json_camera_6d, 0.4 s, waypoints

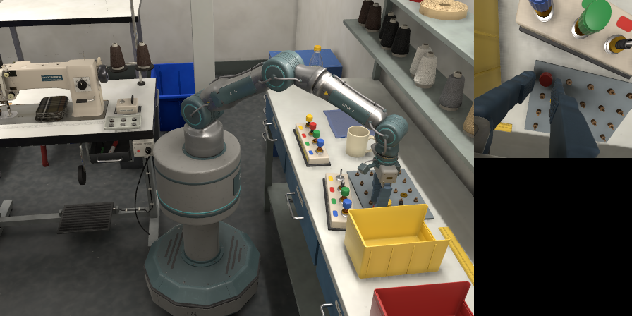R 439 128 1535, -1 83 56, -2 -56 83, 32. Camera 1025, 0 -83 -56
{"arm": {"position": [0.439, 0.128, 1.535], "rotation": [-1.000, 0.005, -0.019, -0.018, -0.560, 0.828], "gripper": 0.032}}

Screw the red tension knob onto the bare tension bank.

{"arm": {"position": [0.438, 0.152, 1.548], "rotation": [-1.000, 0.004, -0.016, -0.015, -0.560, 0.828], "gripper": 0.032}}
